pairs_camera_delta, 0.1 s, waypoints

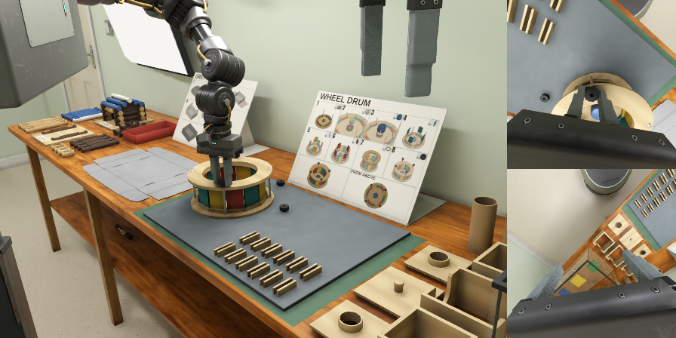R 139 -97 459, 6 93 35, -10 -35 93, 110. L -79 28 1172, 6 93 36, -85 -13 50, 25. Base. Camera 552, -6 -93 -35

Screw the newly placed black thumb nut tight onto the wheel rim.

R: position x=+0 y=+1 z=+0 | L: position x=+0 y=+1 z=+0 rotation rx=+0.2 ry=+4.6 rz=+2.1 grip=-25 | base forward=+1 left=+0 turn_left=+0.0
